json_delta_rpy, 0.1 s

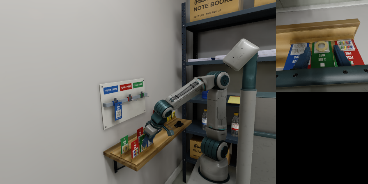R 351 245 76, 46 -3 -89, 6 100 0, 54. Camera -53 885 470, 57 -81 -15, -82 -57 -5

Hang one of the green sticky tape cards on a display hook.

{"arm": {"position": {"x": 4.6, "y": -1.9, "z": -8.1}, "rotation": {"roll": 0.0, "pitch": 1.5, "yaw": -0.1}}}
